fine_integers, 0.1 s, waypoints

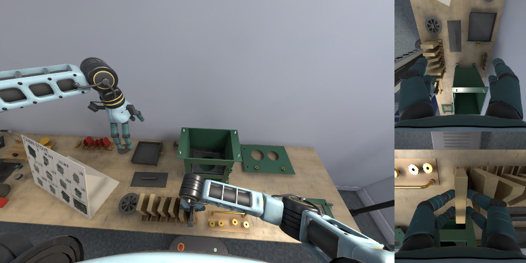R 277 32 124, 0 0 -100, -1 100 0, 15, tips 19 -14 131, 19 17 131, -19 16 131, -19 -15 131. L 452 270 385, 0 0 -100, 100 0 0, 112, tips 19 66 131, 19 -66 131, -19 -66 131, -19 66 131. Base. Camera 130 6 787, 64 4 -77, 6 -100 0
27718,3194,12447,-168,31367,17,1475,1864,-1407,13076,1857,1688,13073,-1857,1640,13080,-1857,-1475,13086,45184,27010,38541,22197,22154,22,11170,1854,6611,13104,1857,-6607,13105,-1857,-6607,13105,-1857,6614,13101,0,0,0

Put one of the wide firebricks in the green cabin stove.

27718,3194,13247,-263,31411,-49,0,1864,593,12076,1857,-1412,11373,-1857,-1360,11480,-1857,1425,11486,45184,27010,37741,21237,22928,399,11170,1854,6611,13104,1857,-6607,13105,-1857,-6607,13104,-1857,6615,13101,4,0,0
